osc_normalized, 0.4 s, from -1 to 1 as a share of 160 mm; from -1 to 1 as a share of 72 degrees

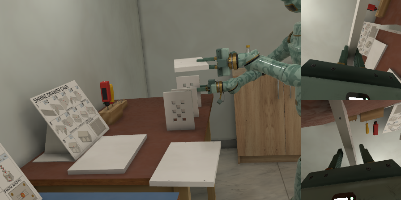R 664 -208 907, 100 0 0, 0 100 0, 50. L 580 312 1112, 100 -9 1, 1 1 -100, 17. Base. Camera 450 1815 1297, 23 -95 -21, -97 -21 -11

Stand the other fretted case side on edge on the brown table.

[-0.213, 0.005, 0.007, 0.000, 0.000, 0.000, 0.10, 0.000, 0.000, 0.000, 0.000, 0.000, 0.000, 1.00, 0.000, 0.000, 0.000]
